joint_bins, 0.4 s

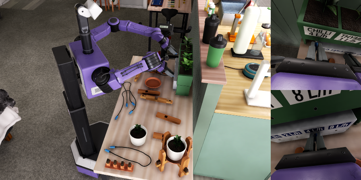R joints 115 16 50 97 36 93 95, 609 -148 45, 62 -46 -63, -59 -80 0, 11. L joints 102 19 75 69 81 44 6, 717 -2 127, 59 -44 -68, -60 -80 0, 11. Torso joints 690. Base. Camera -193 -1201 1086, 31 66 -68, 90 -43 -1

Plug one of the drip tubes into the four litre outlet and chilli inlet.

129 128 128 129 128 129 129 66 128 128 128 128 128 128 129 0 128 128 128 128
